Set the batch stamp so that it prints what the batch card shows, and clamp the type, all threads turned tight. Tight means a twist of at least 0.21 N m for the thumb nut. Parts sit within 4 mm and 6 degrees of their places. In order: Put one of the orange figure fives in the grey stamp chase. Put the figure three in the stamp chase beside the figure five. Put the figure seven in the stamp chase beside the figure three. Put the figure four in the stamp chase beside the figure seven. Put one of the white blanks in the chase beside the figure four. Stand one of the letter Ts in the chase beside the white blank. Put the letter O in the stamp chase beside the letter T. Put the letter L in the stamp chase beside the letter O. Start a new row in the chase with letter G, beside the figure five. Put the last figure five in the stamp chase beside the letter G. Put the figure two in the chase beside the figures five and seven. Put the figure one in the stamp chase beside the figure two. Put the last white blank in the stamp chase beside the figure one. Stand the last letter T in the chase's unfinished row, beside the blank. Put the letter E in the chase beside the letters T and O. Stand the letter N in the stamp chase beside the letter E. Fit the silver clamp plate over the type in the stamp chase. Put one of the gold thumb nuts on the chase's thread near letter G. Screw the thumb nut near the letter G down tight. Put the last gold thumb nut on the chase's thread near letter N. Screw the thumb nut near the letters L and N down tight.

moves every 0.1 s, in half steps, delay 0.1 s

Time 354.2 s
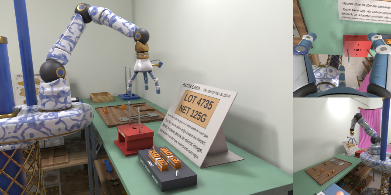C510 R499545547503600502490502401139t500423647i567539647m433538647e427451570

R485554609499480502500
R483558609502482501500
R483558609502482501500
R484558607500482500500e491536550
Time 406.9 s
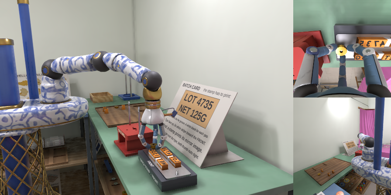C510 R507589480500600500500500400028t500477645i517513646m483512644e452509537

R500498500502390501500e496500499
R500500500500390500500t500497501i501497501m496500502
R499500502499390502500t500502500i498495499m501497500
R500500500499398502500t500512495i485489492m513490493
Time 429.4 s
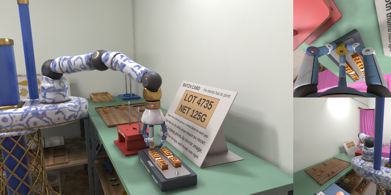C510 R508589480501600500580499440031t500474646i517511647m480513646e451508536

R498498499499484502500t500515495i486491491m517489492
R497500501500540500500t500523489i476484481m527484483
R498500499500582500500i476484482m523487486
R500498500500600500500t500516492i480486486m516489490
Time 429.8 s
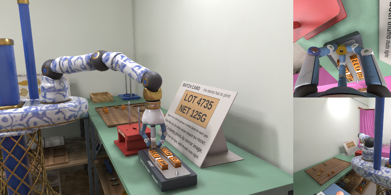C510 R508589480500600500578500438022t500479645i515510645m486510644e451508536

R500498500500604500500t500518491i478485484m518487488
R499498502499602497500t500520489i475484481m521485485
R500498500499602497500t500522489i474483481m523485484
R502498501500602500500
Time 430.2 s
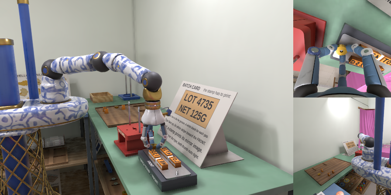C510 R507589480500600500503500400021t500479645i514511645m486510644e452509537

R502496501500602500500t500521489i475482481
R502496501498602499500
R502496501498602499500
R502496501498602499500
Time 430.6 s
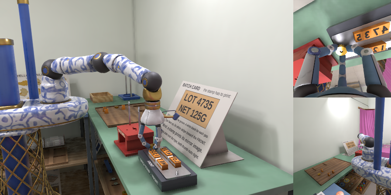C510 R507589480499600500433500426021t500479645i514511645m486510644e452510537

R504496499498596499500e502506511
R504496499499560497500
hold
R505496498498502499500i476482481m523484483
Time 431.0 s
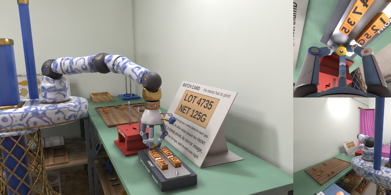C510 R507589480500600500407500463021t500480645i514511645m485510644e453511538

hold
hold
R505496498498530499500
R505496498498562499500
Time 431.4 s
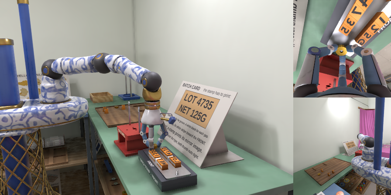C510 R507589480500600500406500466021t500480645i514511645m485510644e453511539

R505496498498572499500
R503496497499568497500
R503496497499544497500i477480481m524483482
hold
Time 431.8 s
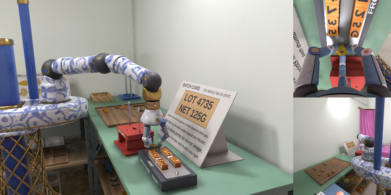C510 R507589481500600500401500515021t500480645i513511645m485510644e453511539

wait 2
Rt500511495i488489492m513491492
Rt500501500i499500500m501500500
Rt500499500i501500500m499500500
Rt500498500i501500500m499500500
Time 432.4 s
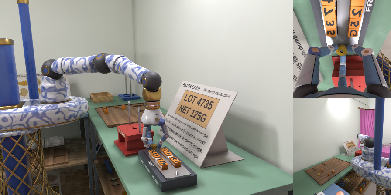C510 R507589480500600500402500518025t500479645i515513646m483512645e453511539

Rt500497499i502500499m499499499
Rt500497500m500499499
Rt500499500
Rt500501500
Rt500501500
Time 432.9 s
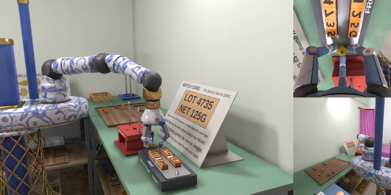C510 R507589480500600500402500518029t500477645i517513645m481513645e453511539

hold
R500500500500478500500m502498499
R500500500502436501500
R500500500501408503500m502498499
R500500500500400500500
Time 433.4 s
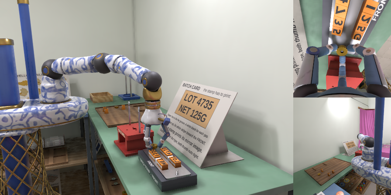C510 R508589480500600500403500478029t500477645i517513645m481512645e453511538

R500500500500398500500e501498503
R499500497500398500500m504500499
R500500500502398501500
R500498500500398500500m503500499
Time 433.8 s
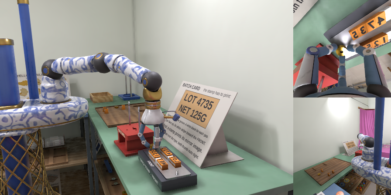C510 R508589480500600500438500422029t500477645i517513645m481511644e453511538

R500498500500398500500
R500500500500398500500
R500500500502400501500t500496501i499496501m496501502
R500500500501398503500t500496502i495493502m495501503
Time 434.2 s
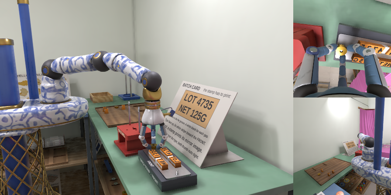C510 R508589480501600500509500400028t500477645i517513645m483512644e452509537

R500500500499420502500i493493501
R500500500500462500500t500508497i492494495m509494496
R499500502500510500500t500519492i482488486m522487488
R497500501500550500500t500525487i475483477m529483480
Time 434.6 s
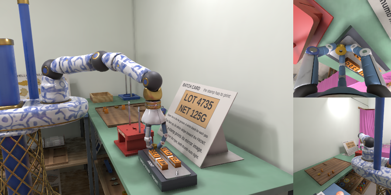C510 R508589480500600500548500412023t500478645i514510646m484510644e451509536

R497498501500574500500t500521489i475484479m524486484
R497498501500582500500m522485485e504506506
R499496502500582500500t500520490i476483481
R499496502498582499500
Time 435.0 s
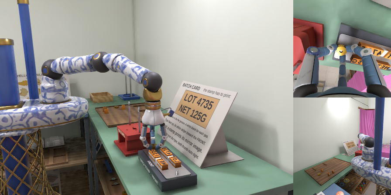C510 R507589480500600500500500400021t500479644i513510645m486510644e451510536

R499496502499564497500
R501496503500532500500
R502496501500510500500
hold
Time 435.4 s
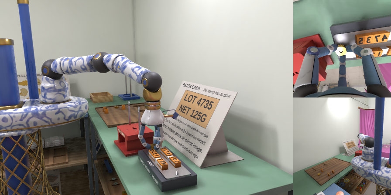C510 R507589480499600500465500406021t500479644i513510645m485510644e452510537

R501496503t500518491i479485484m519486487
Rt500514494i483487488m515489491
Rt500517492i480485485m518487488
R501496503500516500500t500520489i476483481m522485484
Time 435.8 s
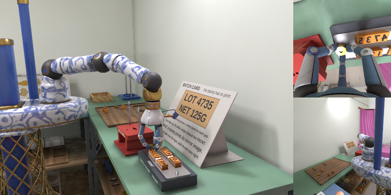C510 R507589480500600500464500407022t500478645i513510645m485510644e452510537

R501496503500546500500
R501496503500568500500
R502496501498574499500t500520490
R504496501498558499500
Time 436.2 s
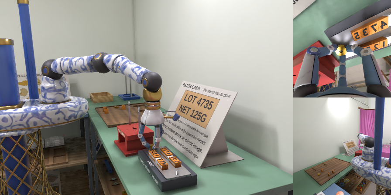C510 R507589480499600500429500430021t500479644i513510645m485510644e452511537

R504496501499530497500
hold
hold
R504496501500532500500
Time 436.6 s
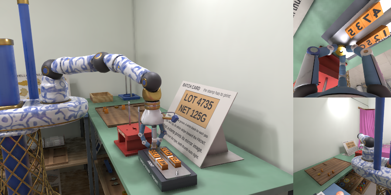C510 R507589480500600500420500439021t500479644i513510645m485510644e452510538

R504496501500562500500i477482482m522484484
R504496499498574499500
R504496499498570499500e502506505
R504496499498544499500
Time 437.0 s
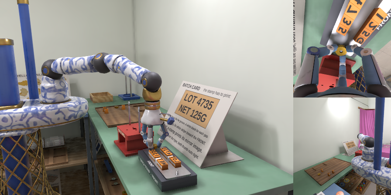C510 R507589480499600500401499483021t500479644i513510645m485511644e453511538

hold
R504496499501504498500
hold
Rt501515493i482486487m517487489
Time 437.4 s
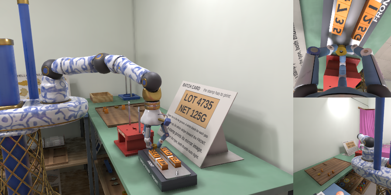C510 R507590480500600500400500491021t500479644i513511645m485511644e453511539

R504496499498500499500t500505498i494495497m506495497
Rt500499500i501500500m499500500
Rt500499500i501500500m499500500
Rt500498500i501500500m499500500
R503498499
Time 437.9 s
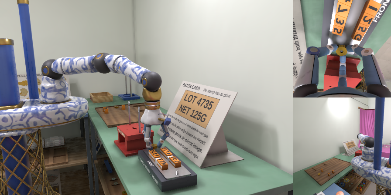C510 R507589480500600500400500491026t500478644i515512646m483513645e453511539

Ri500499499
Rt500501500i500499499m501498499
R500500500500492500500t500502500
R500500500500456500500i500499499
R500500500500416500500m502497499
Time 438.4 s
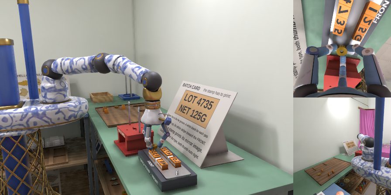C510 R507589480500600500401500488027t500478644i515513645m482513645e453511539

R500500500500396500500
R500500500501392503500i499498499
R500498500501392503500m504499498e496502494
R500500500500392500500t500501499m504500498
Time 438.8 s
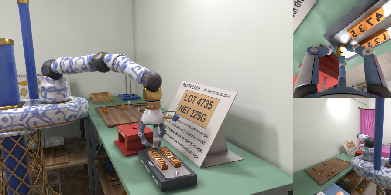C510 R508589480500600500440500420027t500478645i516512645m481511645e452510537

R500500500500392500500i499499500
R500498500502392501500t500500501i499497500m502499500
R501498498502392501500t500510497i488490494m513493495
R501500498500400500500t500519491i477485485m523487487e499500497
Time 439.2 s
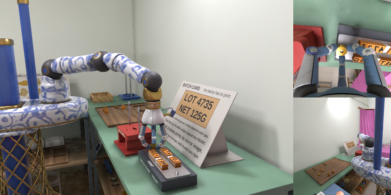C510 R508589480500600500506500400027t500477645i516512645m481510644e452509537

R500500500500438500500t500522488i475484481m526486483
R497500501500484500500i476485482m524487484
R498498499500530500500t500519491i481485486m522488487
R498498499500564500500t500515494i485487490m517491491
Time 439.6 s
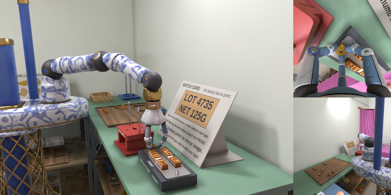C510 R508589480500600500548500412022t500479644i513511644m483509644e452509537

R498498499500578500500t500517492i482486487m520489488
R499498502500580500500t500520490i479485485m523487486
R500500500500580500500t500521489i477484483m524486484
R500500500500576500500
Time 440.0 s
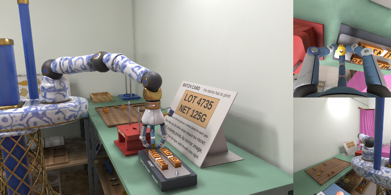C510 R507589480500600500500500400022t500479645i513510644m484509644e452510537

R500498500498548499500
hold
R502498501500502500500t500519490i480485486m521487487
Rt500514494i486488491m515490492
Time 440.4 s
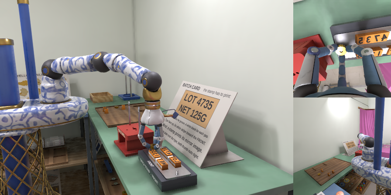C510 R507589480500600500464500407022t500479645i513510644m484509644e452510537

Rt500515493i485487490m517489491
R502498501500504500500t500519490i481485485m521487486
R502500501500530500500t500521488i478483483m524485483
R502500501498558499500
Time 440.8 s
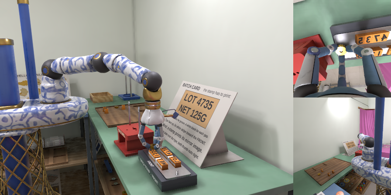C510 R507589480500600500463500407023t500479645i513510644m483509644e452510537

R502498501498572499500t500521489
R502498501498570499500m524485484
R502498501501544498500
R502498501501516498500
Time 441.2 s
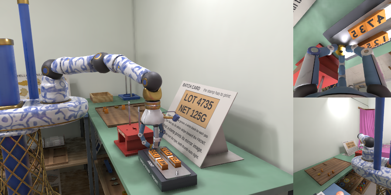C510 R507589480500600500425499434022t500479644i513511644m483509644e452511538

hold
hold
R502498501498532499500
R502498501498562499500
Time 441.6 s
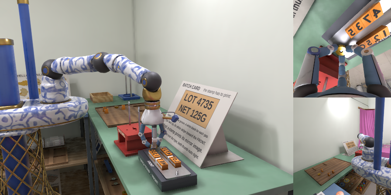C510 R507589480500600500419500442022t500479644i513511644m483509644e452510538

R504498499500574500500e501514503
R504498499500570500500
R504498499498544499500
Ri480481483m524484483
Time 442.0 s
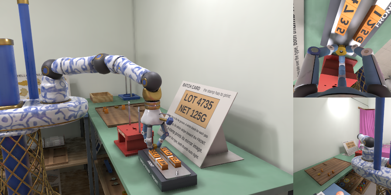C510 R507589480500600500401500488022t500480644i513511644m483509644e453512539

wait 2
Rt500511495i489490493m513491493
Rt500501500i499500500m501500500
Rt500499500i501500500m499500500
Rt500498500i501500500m499500500
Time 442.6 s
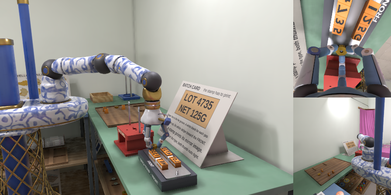C510 R507589480500600500400500491024t500479645i513512645m482510645e453512539

Ri501499499
hold
Rt500501500
Rt500501500
R500500500500476500500m502498499
